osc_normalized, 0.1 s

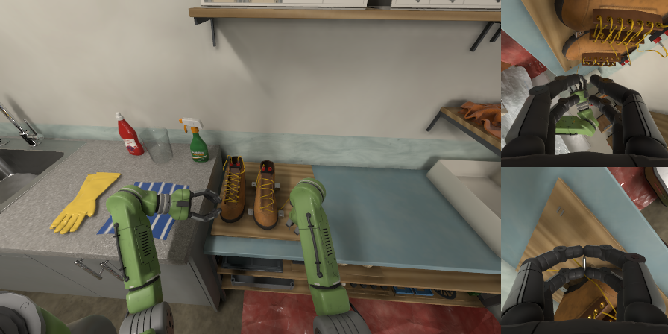R 519 -156 93, 28 -14 -95, -66 69 -30, 0, tips 18 -8 130, 18 5 130, -18 8 131, -18 -8 131. L 496 152 197, 35 -82 -45, 83 4 56, 14, tips 19 15 146, 18 -15 147, -18 -15 147, -18 15 146. Base. Camera 115 14 723, 74 4 -67, 6 -100 1

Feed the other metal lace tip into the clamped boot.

[-0.002, 0.056, 0.000, -0.030, -0.024, 0.106, 1.00, 0.000, 0.000, 0.000, 0.000, 0.000, 0.000, 0.000, 0.000, 0.000, 0.000, 0.000, 0.000, 0.000, 0.000, 0.000, 0.000, 0.000, 0.000, 0.78, 0.000, 0.000, 0.000, 0.000, 0.000, 0.000, 0.000, 0.000, 0.000, 0.000, 0.000, 0.000, 0.000, 0.000, 0.000]
